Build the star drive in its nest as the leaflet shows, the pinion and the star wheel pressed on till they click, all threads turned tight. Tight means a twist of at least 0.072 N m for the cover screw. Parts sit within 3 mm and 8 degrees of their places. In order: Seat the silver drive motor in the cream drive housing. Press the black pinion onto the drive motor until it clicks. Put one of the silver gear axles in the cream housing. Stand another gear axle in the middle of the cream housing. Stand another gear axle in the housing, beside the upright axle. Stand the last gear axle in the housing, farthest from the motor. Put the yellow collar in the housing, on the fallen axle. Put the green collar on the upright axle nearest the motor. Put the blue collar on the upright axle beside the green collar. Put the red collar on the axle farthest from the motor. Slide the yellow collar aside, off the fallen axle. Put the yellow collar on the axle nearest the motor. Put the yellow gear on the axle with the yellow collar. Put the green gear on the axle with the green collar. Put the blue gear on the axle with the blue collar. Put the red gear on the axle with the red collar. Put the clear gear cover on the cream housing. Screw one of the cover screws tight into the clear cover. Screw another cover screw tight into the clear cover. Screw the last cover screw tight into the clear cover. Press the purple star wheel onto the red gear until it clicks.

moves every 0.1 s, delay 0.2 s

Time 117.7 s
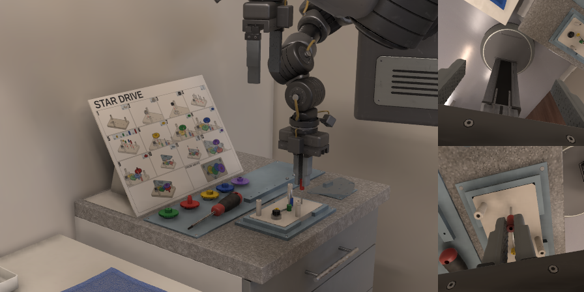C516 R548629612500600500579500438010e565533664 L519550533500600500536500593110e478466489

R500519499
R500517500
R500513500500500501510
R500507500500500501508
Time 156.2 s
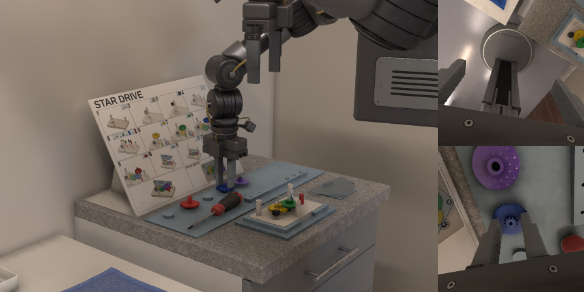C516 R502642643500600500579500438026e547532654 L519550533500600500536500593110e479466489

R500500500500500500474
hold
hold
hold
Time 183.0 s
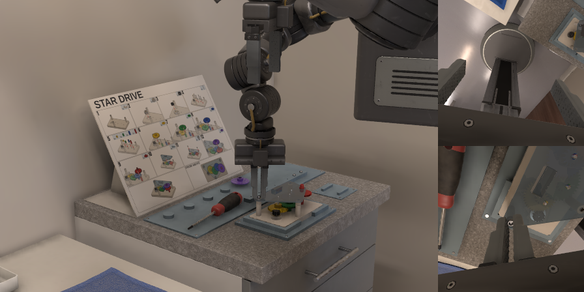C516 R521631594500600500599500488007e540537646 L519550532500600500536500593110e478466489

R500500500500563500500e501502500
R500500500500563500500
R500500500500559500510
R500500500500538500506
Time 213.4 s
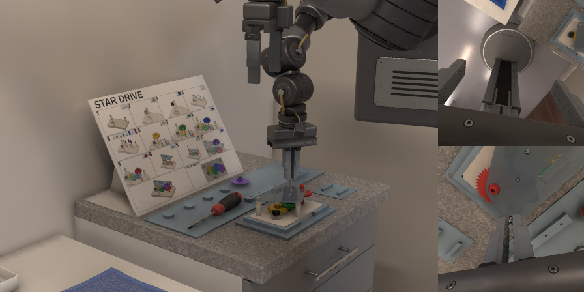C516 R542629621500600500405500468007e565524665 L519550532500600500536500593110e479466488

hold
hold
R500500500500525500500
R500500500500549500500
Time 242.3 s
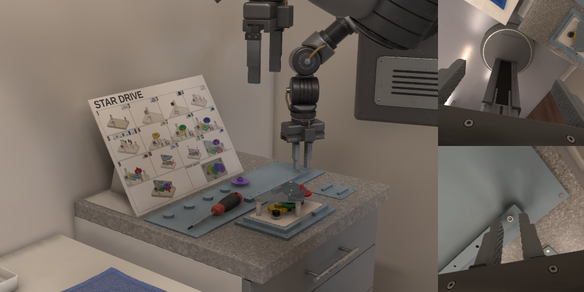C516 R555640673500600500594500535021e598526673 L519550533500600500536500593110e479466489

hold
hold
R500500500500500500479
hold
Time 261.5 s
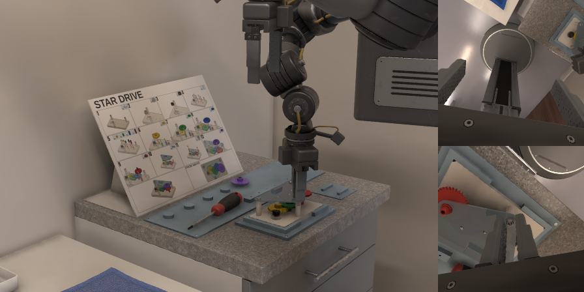C516 R543631592500600500524500403013e544538649 L519550533500600500536500593110e479466489

R500500500500437501500e498497499
R500500500500437500500
R500499499500437500500
R500499500500437500500
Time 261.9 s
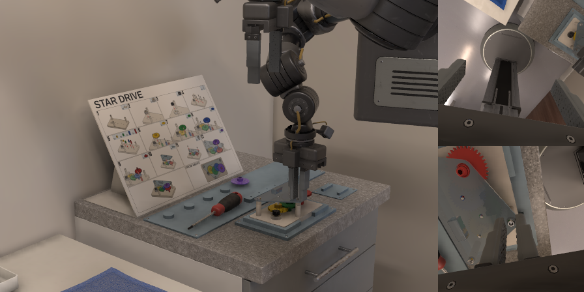C516 R543631593500600500584500446013e544538649 L519550532500600500536500593110e479466488

R500500500500437500500e498497499
R500500500500438500500
R500500500500437500500
R500500500500437500500
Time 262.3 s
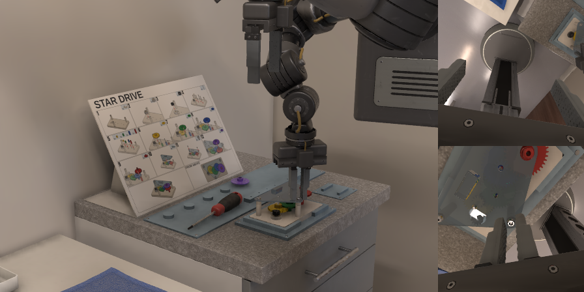C516 R544631593500600500595500531013e543537648 L519550533500600500536500593110e479466489

R500500500500437500500e498498499
R500500500500437500500
R501500500500437500500
R501500500500438500500e499498500
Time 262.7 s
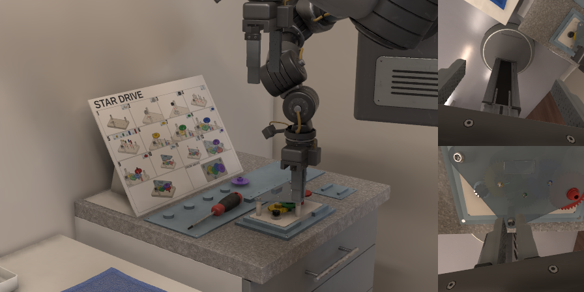C516 R543631593500600500535500594013e542536648 L519550533500600500536500593110e479466489

R500500500500437500500
R500500500500437500500
R500500499500437500500e498497501
R500500500500437500500
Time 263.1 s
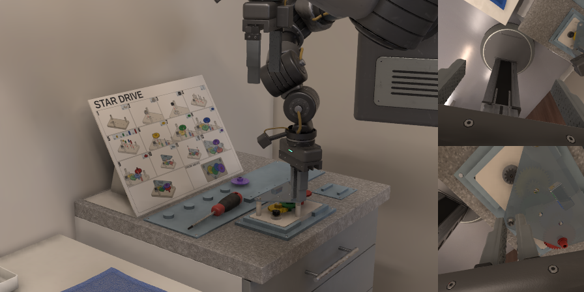C516 R544631593500600501449500586013e542536648 L519550533500600500536500593110e479466489

R499499500500437500500
R500499500500437499500
R500500500500437499500e498497500
R500500500500438500500
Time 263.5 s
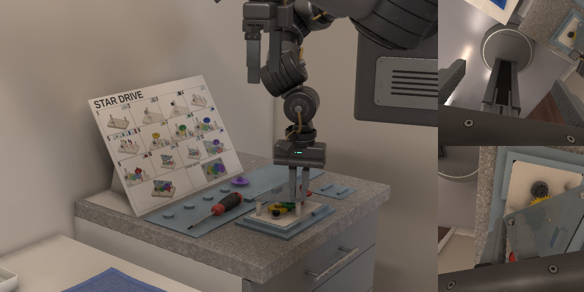C516 R543631593500600500401500515013e541535647 L519550533500600500536500593110e479466489

R500500500500441500487
R501500499500462500500
R501500499500485500500
hold
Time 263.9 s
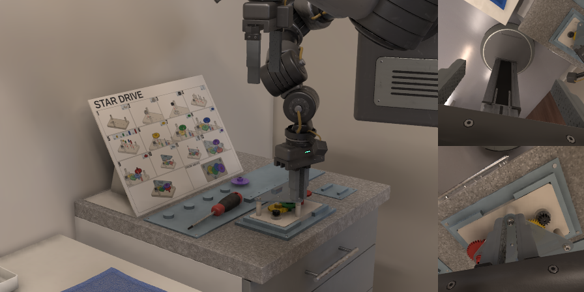C516 R543631593500600500425500433013e541534647 L519550533500600500536500593110e479466489

hold
hold
R500500500500525500500e499498500
R500500500499549500500
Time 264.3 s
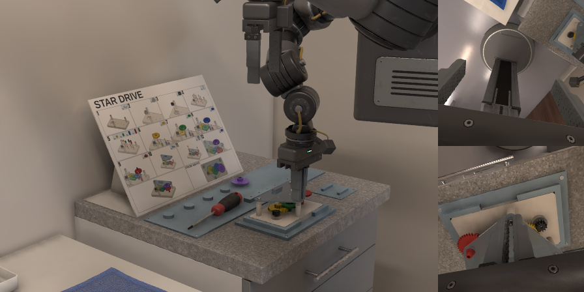C516 R543631593500600500435500424007e541534647 L519550533500600500536500593110e479466489

R500500499500561500500
R500500499500562500500
R500500499500563500500e500501500
R500500499500563500500
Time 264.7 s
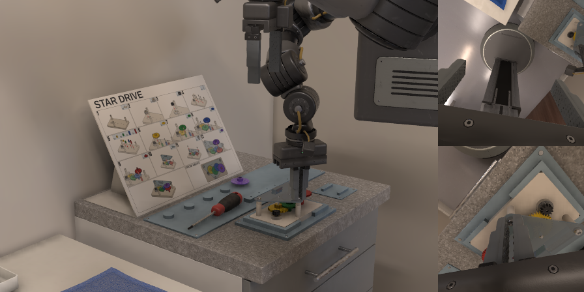C516 R544631593500600501402500480007e541535647 L519550533500600500536500593110e479466489

R500500499500562500500
R500500499500563501500e501501502
R500500499500563501500
R500500499500563500500
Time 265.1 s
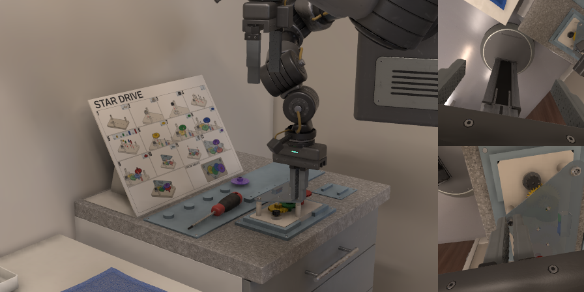C516 R544631593501600500423500564007e541535648 L519550533500600500536500593110e479466489

R499500499500563500500
R499500499500562500500e501501501
R499500500500562501500
R499500500500563501500
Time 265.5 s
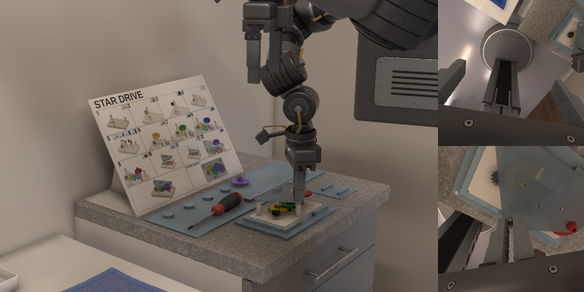C516 R544631593500600500501500600007e542536648 L519550533500600500536500593110e479466488

R500500500500563500500e501500501
R500500500500563500500
R500500500500562500500
R500500500500563500500
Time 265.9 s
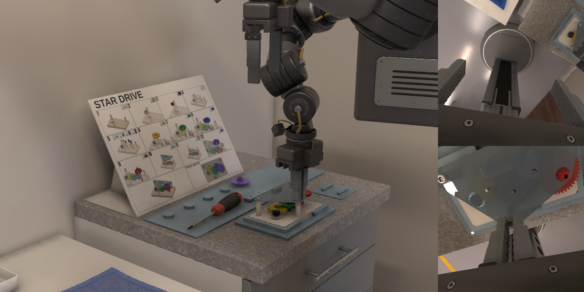C516 R544631593500600500578500562007e543537648 L519550533500600500536500593110e479466489

R500500500500563500500e501501500
R500500500500563500500
R500500500500562500500
R500500500500562500500e501502500
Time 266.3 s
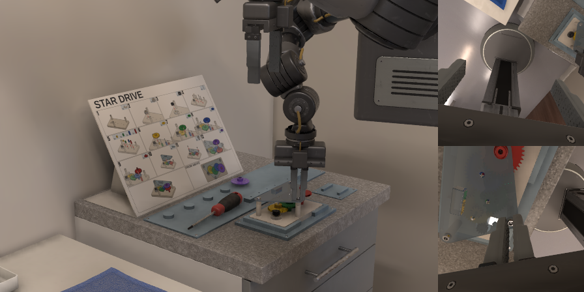C516 R543631593500600500597500477007e543537648 L519550533500600500536500593110e479466489

R500500500500563500500
R500500500500559500510
R500500499500538500506
R501500499500515500500
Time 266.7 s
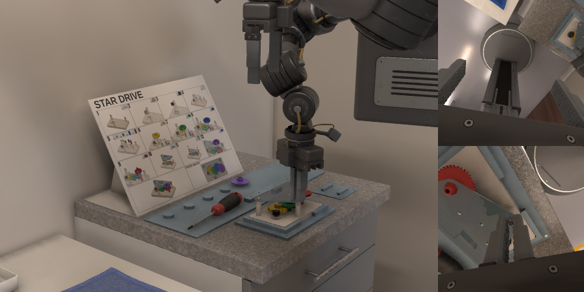C516 R543631593500600500544500410007e544538649 L519550532500600500536500593110e479466489

hold
R500500500500496500500
R500500500500475500500e498497500
R500500500500452500500
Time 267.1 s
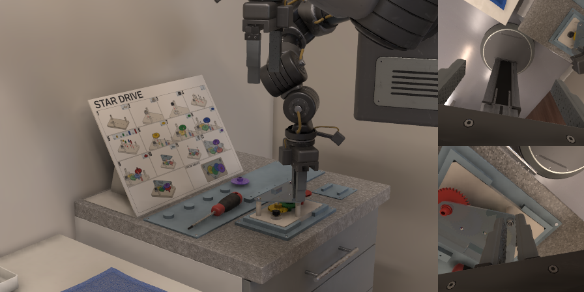C516 R544631592500600500523500403013e544539649 L519550533500600500536500593110e479466489

R500500500500440500500
R500500500500438500500e499498500
R500500500500437500500
R500500500500438500500
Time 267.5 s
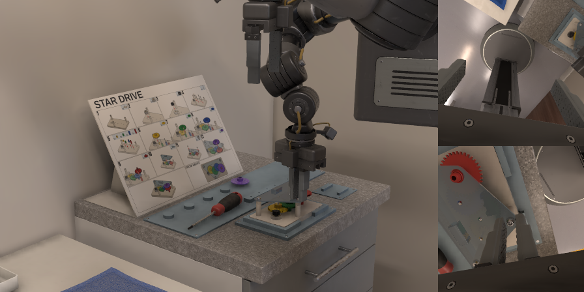C516 R543631592500600500578500437013e544538649 L519550533500600500536500593110e479466489

R500500500500437500500e498497499
R500500500500437500500
R500499500500437500500
R500500500500437500500
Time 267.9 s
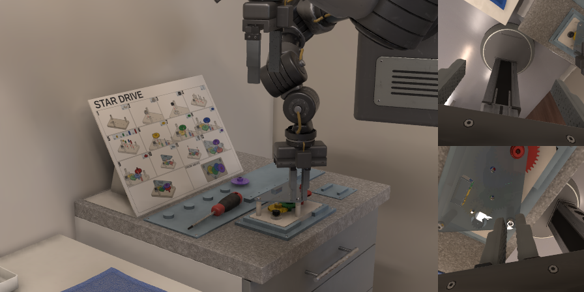C516 R544631593500600500598500521013e543537648 L519550533500600500536500593110e479466489

R500500500500437500500e498498499
R500500500500438500500
R500499500500438500500
R500500500500437500500e499498500
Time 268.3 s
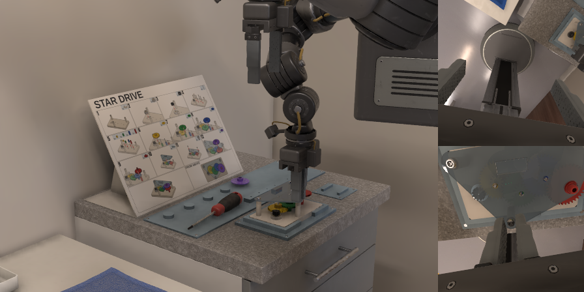C516 R543631593500600500545500589013e543537648 L519550533500600500536500593110e479466489

R500500500500437500500
R500500500500438500500
R501500500500437500500e499498500
R501500500500437500500
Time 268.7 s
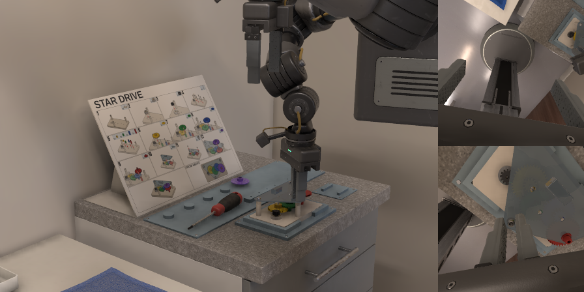C516 R543631593500600500459500591013e542536648 L519550533500600500536500593110e479466489

R500499499500437500500
R499499499500437500500e498497500
R500500500500437500500
R500500500500438500500
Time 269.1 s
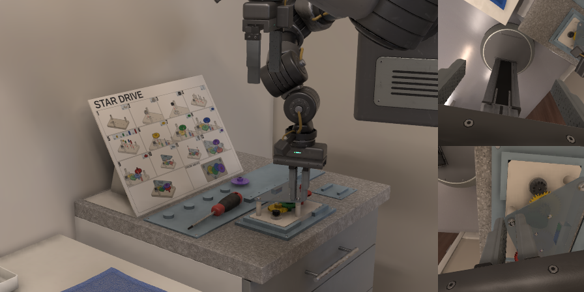C516 R544631592500600500403500525013e542535648 L519550533500600500536500593110e479466489

R501500500500438499500e498497499
R500500500500442499487
R500500500500461500500
hold
